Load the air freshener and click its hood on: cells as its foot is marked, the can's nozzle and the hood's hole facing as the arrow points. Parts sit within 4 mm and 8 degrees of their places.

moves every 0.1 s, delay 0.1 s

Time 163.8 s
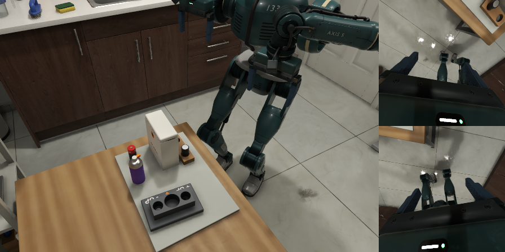C543 R506606480501600500423500564110e461562540 L558618407500600501423500564110e632574405

hold
B501501500
B502504500
B504508499
B507511499
B510515499
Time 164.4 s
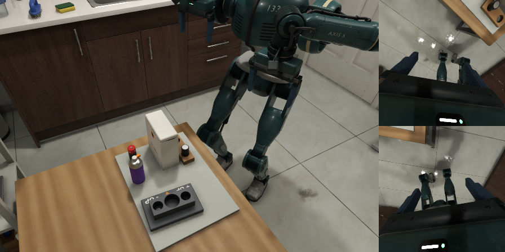C543 R507606479501600500423500564110e462562538 L558618405500600501423500564110e633574404

B512519499
B513522498
B515525498
B517528498
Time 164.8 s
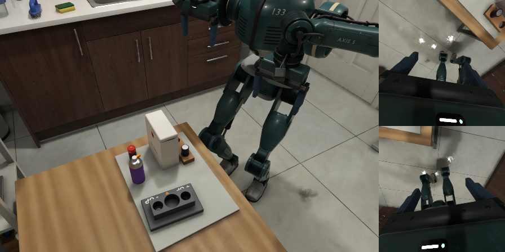C543 R509606470501600500423500564110e465562530 L561618397500600501424500565110e635574395

B519531498
B520533498
B521535497
B522536497
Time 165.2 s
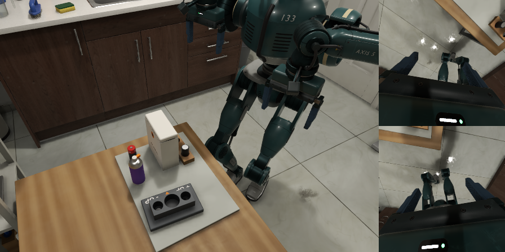C543 R514606454501600500424500565110e471562513 L565618380500600501424500565110e640574376

B523537497
B524538497
B524539497
B524539497
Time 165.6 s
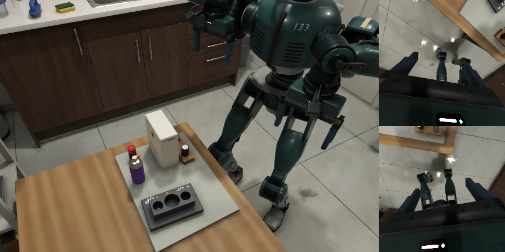C543 R520606437501600500425500566110e477562495 L570618362500600501425500566110e645574357

B524539497
B523538497
B523537498
B522536498
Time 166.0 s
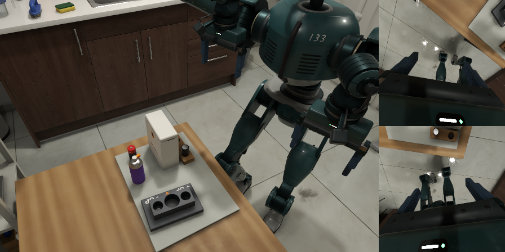C543 R525606421501600500425500566110e482562482 L574618346500600501425500566110e648574343

B521534498
B520533497
B518530497
B517527498
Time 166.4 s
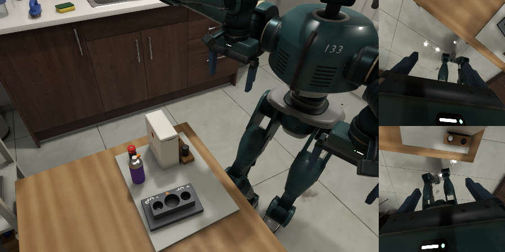C543 R529606405500600500426500567110e487562466 L578618330500600501426500567110e652574326

B515524499
B513521499
B511518498
B509514498
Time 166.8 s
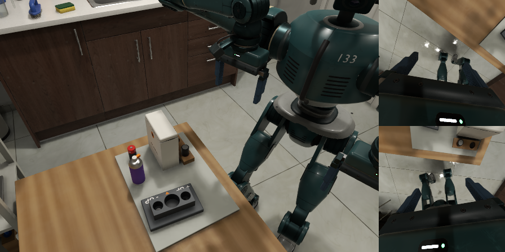C543 R533606393501600500426500567110e490562455 L581618318500600501426500567110e655574314

B506510499
B504507500
hold
hold
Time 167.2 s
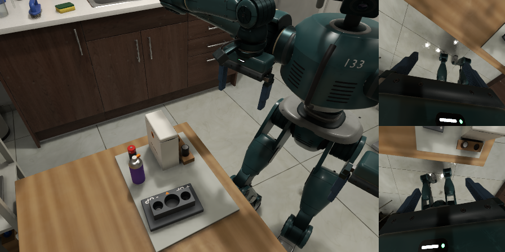C543 R534606388501600500426500567110e492562450 L582618313500600501426500568110e657574308

hold
hold
hold
R497505501500500500460
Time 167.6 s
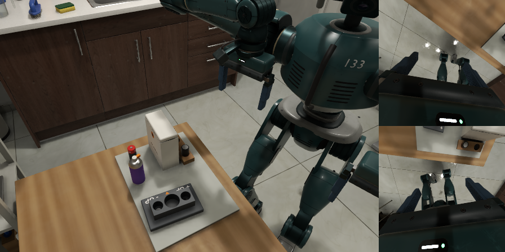C543 R534606388501600500426500567110e492562450 L582618313500600501426500568110e657574308

R492511502500501500460
R485520504498503502460
R478528505496506504460
R472536506494510506463
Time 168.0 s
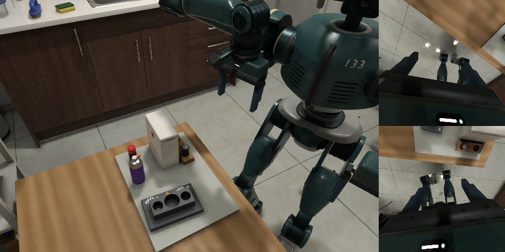C543 R529612389498600498428500570082e489567454 L582618312500600501426500568110e657574308

R467540507492513509500
R465542508492515511500e494519525
R466542508492516511500e496517522
R466543508493515512500
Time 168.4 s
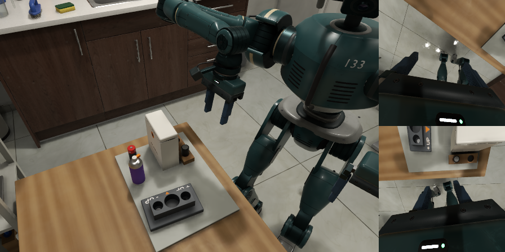C543 R517627392487599490441500581051e487574462 L582618312500600501426500568110e657574308

R466542508494515512500
R469542508495514511500
R473540507496511509500
R480534505497507506500
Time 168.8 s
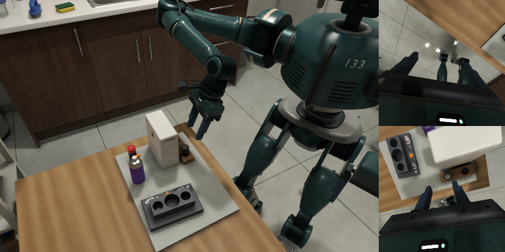C543 R503646395468594486460500592050e485583468 L582618312500600501426500568110e657574308

R487526503499503503500
R494516501500501501500
R497507500
hold
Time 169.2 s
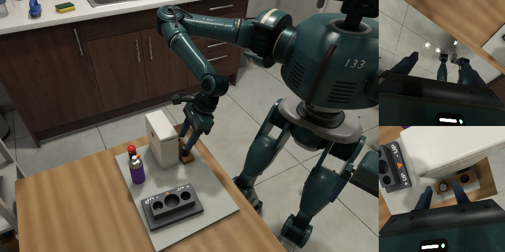C543 R497657397462591486466500594050e485588469 L582618312500600501426500568110e657574308

hold
hold
R500505500
R500510500
R501515500500500501500e499503494
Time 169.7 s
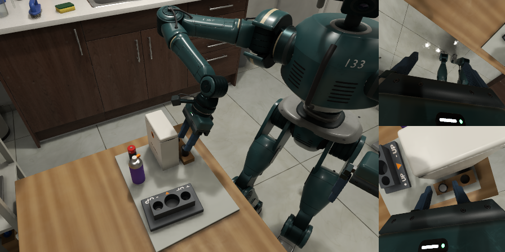C543 R497659397462591486466500594050e484589469 L583618312500600501426500568110e657574308

R501518500500500501487
R500516500
R500511500
R500505500
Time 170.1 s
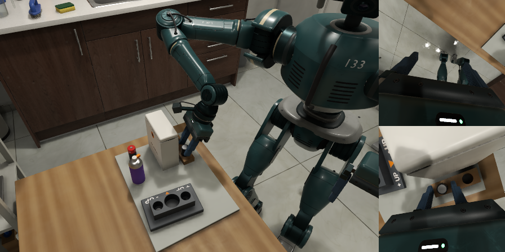C543 R497665397461591487466499594038e484591467 L583618312500600501426500568110e657574308

R500502500
hold
R500500500500500500476
hold
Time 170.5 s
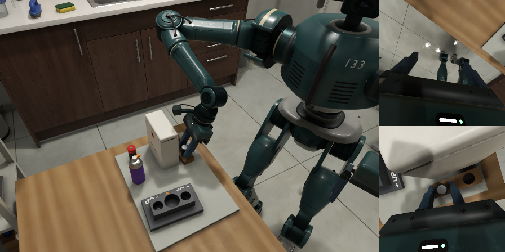C543 R497667397461591486466500594037e484592466 L582618312500600501426500568110e657574308

hold
hold
hold
hold
R500492500
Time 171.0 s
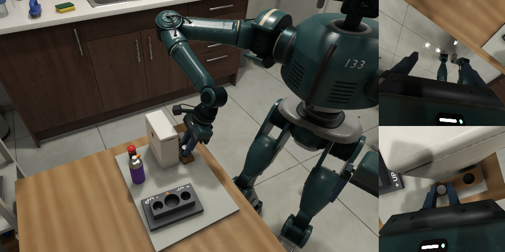C543 R497667397461591486466500594025e484592466 L582618312500600501426500568110e657574308

R501484499
R504479494
R508478486
R516481471
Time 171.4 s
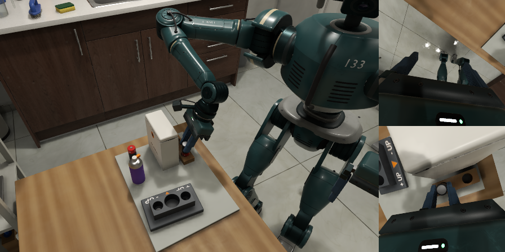C543 R498661396461591486466500594025e484589466 L582618313500600501426500568110e657574308

R521486456e502488446
R521491448e506491440
R516492446e510494445
R503492446e512496454
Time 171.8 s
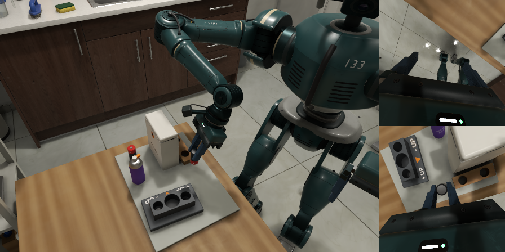C543 R505655379461591487466499594025e485585446 L583618312500600501426500568110e657574308

R488491446e511498465
R472492453e508500477
R460493461e505500487
R452494469
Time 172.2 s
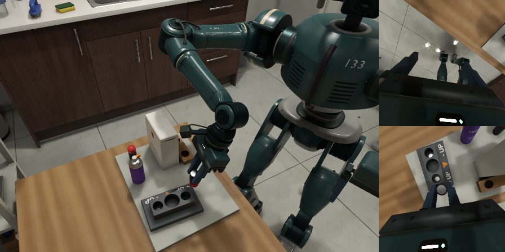C543 R502652357461591487467499594025e490584430 L582618312500600501426500568110e657574308

R450497475
R459505483
R471510490
R485509496
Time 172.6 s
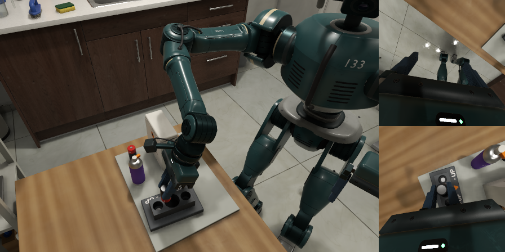C543 R483651346462591487467499594025e492586426 L582618312500600501426500568110e657574308

R494505499
R498502500499500500500
hold
hold
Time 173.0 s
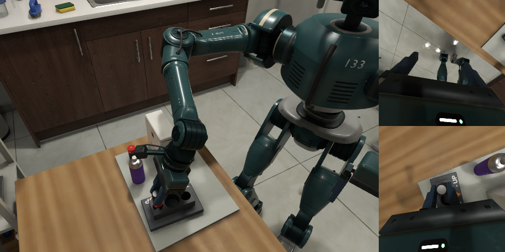C543 R479654344461591486466500594025e492588425 L583618312500600501426500568110e657574308

hold
R500501501
R500503501
R500505500
R500506500
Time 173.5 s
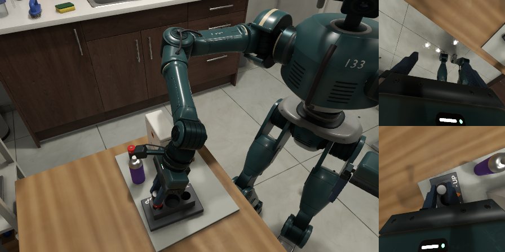C543 R479655345461591486466500594025e491588425 L582618312500600501426500568110e657574308

R500506500
R500505500
R500505500
R500505500
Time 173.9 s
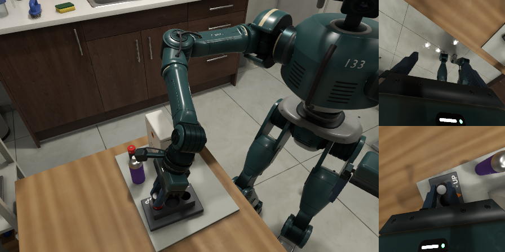C543 R479657345461591486466500594025e491590425 L582618312500600501426500568110e657574308

R500505500
R500505500
R500506500
R500506500
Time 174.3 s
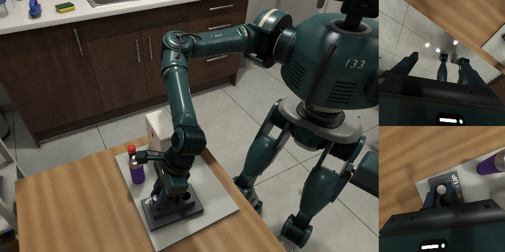C543 R479660345461591486466500594025e491591425 L582618312500600501426500568110e657574308

R500505500
R500505500
R500505500
R500505500
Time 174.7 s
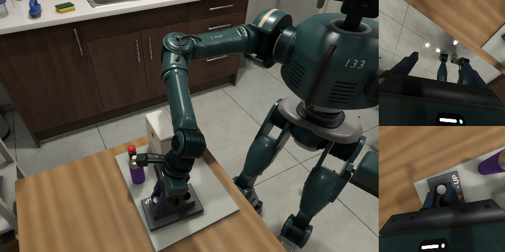C543 R479662345461591486466500594025e491592425 L582618312500600501426500568110e657574308

R500504500
hold
hold
R500501500500500500519
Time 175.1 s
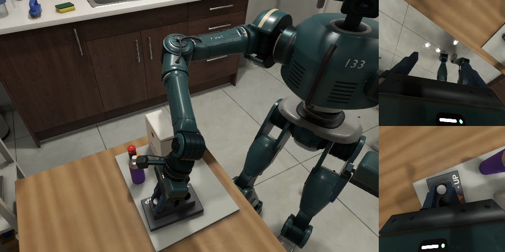C543 R479663345461591486466500594025e491593424 L583618312500600501426500568110e657574308

hold
hold
hold
R500500500
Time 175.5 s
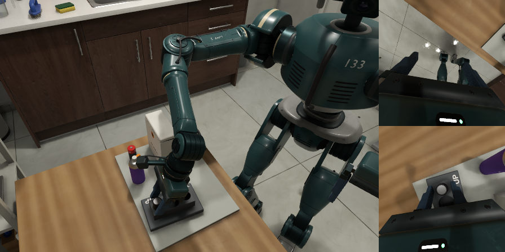C543 R479664345461591486466500594044e491593424 L582618312500600501426500568110e657574308

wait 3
R500493500
R500484501500500500506
R499470503500501499500
R497460507501502497500
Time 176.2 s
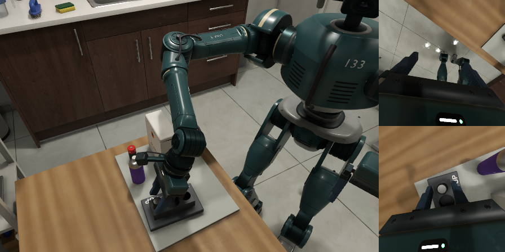C543 R479659345461591486466500594050e491591425 L582618312500600501426500568110e657574308

R491458520502506492500
R485464534504511487500
R480478545504513484500
R477490550503514483500
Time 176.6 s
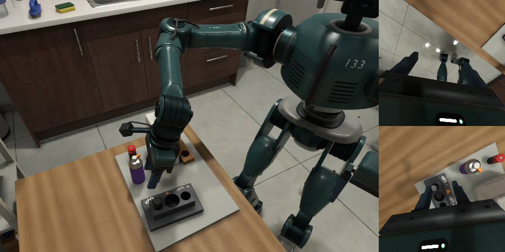C543 R474643355473596493477501597050e489584432 L583618312500600501426500568110e657574308

R475499552502515482500
R476503551502514482500
R476507551501514482500
R476512550500514482500
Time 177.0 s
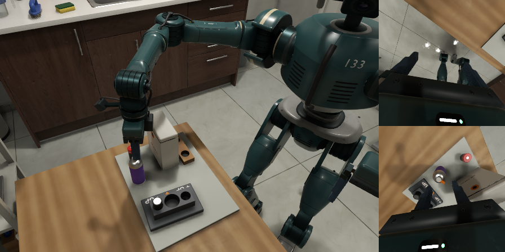C543 R464642377498600499498501600050e485586448 L583618312500600501426500568110e657574308

R478520544499513484500
R481529537499511487500
R488532523499506492500e500512512
R495528510500502497500
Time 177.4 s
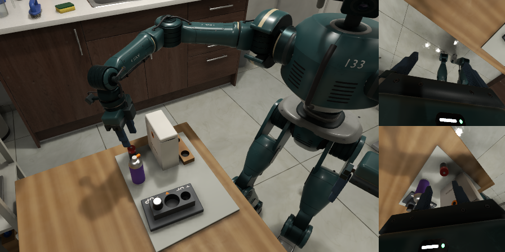C543 R455654395520598496517501599050e483594461 L582618313500600501426500568110e657574308

R498518503500501500500
R500508501
hold
R500500500
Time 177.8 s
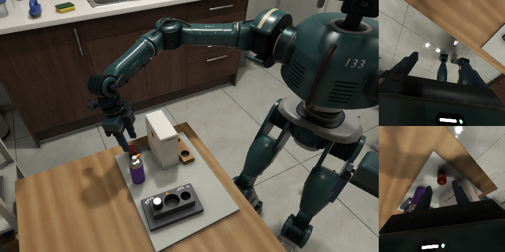C543 R454659396520598496518501598050e483595462 L582618312500600501426500568110e657574308

hold
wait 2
R500505500
R500511500
R500516501501500500500
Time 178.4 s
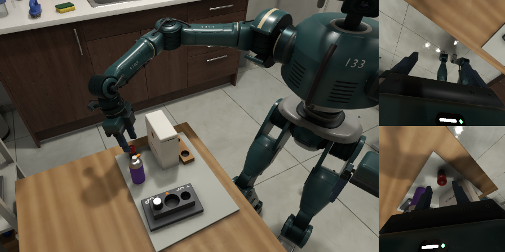C543 R454660396520598496517501598050e483595462 L583618312500600501426500568110e657574308

R500518500501500500487
R500516500
R500511500
R500506500
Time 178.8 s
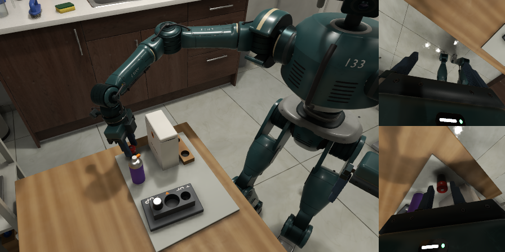C543 R454667396520598497517500598037e483598460 L582618312500600501426500568110e657574308

hold
hold
R500499500500500500476
hold
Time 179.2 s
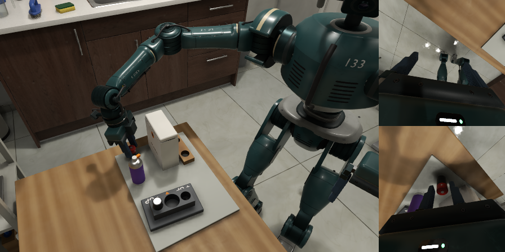C543 R455668396520598497517500598037e483599460 L582618312500600501426500568110e657574308

R500500500
hold
hold
hold
R500493500
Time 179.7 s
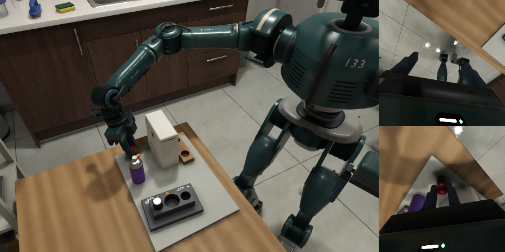C543 R454668396520598497517500598025e483599460 L583618312500600501426500568110e657574308

R501484500
R501468499
R503456497
R510451490
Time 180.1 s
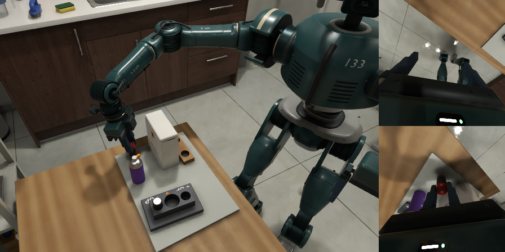C543 R455661396520598497518500598025e483596461 L582618312500600501426500568110e657574308

R519454483
R528463474e501482487
R534474466e502485482
R538484462e502491477
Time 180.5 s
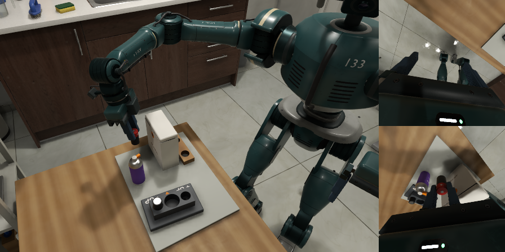C543 R462642389520598496518500598025e484589459 L582618313500600501426500568110e657574308

R539491461e503494475
R539496461
R540498461
R540502460
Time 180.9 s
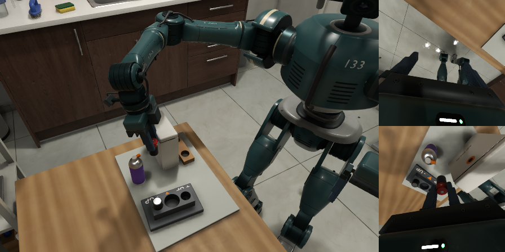C543 R478637373520598497518500598025e485586448 L582618312500600501426500568110e657575308

R538509462
R532523467
R525534474
R515538484
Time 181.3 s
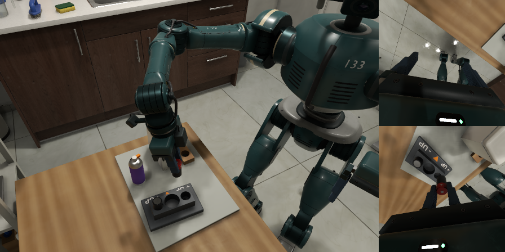C543 R496644356520598497517499598025e489589431 L583618312500600501426500568110e657574308

R506531493
R502520499
R500508500
hold
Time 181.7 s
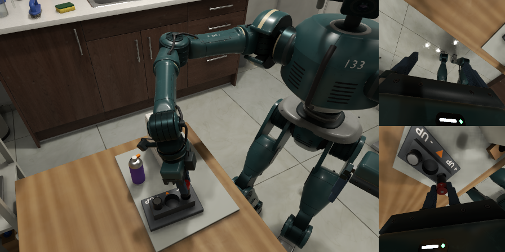C543 R499655353521598496518500598025e489593430 L582618312500600501426500568110e657574308

R500500500
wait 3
R500501500
R501503501e500497500
R501505501
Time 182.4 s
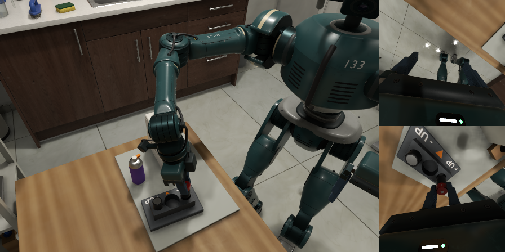C543 R499655353520598496517500598025e489594430 L582618312500600501426500568110e657575308

R501504500
R500505500
R500505500
R500505500
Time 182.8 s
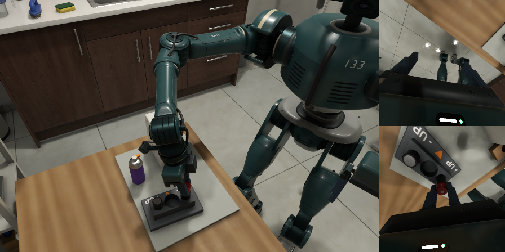C543 R499657353521598496517500598025e489594430 L582618312500600501426500568110e657574308

R500505500
R500505500
R500505500
R500505500
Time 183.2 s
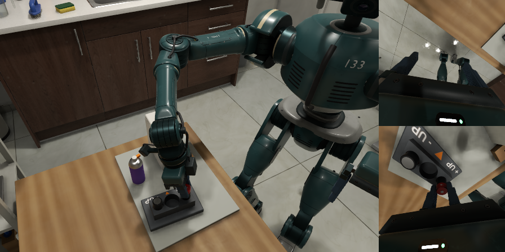C543 R499660353520598496517500598025e489595430 L582618312500600501426500568110e657574308

R500505500
R500505500
R500505500
R500505500
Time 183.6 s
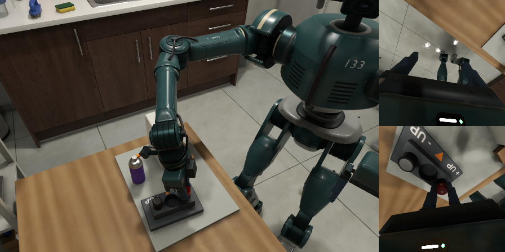C543 R499662353521598496517500598025e489596429 L582618312500600501426500568110e657574308

R500504500
R500503500
hold
hold
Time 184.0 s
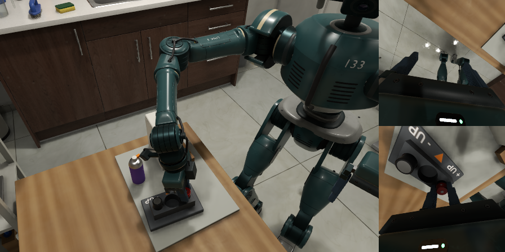C543 R499664353520598496517500598025e489597429 L583618312500600501426500568110e657574308

R500502500500500500519
hold
hold
hold
